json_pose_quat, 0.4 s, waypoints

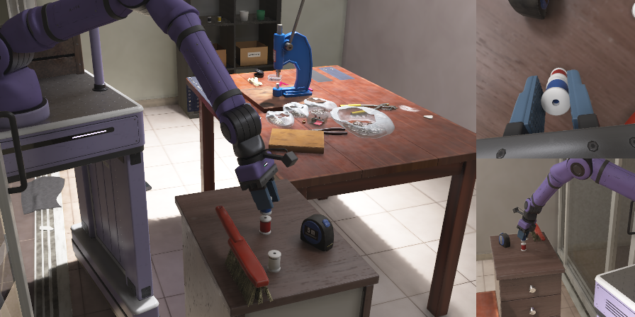R 946 309 888, 33 18 -93, 50 -87 0, 27. Camera 1797 -354 1481, -75 51 -41, 56 83 1
{"arm": {"position": [0.946, 0.309, 0.888], "rotation": [0.048, -0.948, -0.253, -0.185], "gripper": 0.027}}

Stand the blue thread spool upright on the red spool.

{"arm": {"position": [0.947, 0.308, 0.874], "gripper": 0.022}}
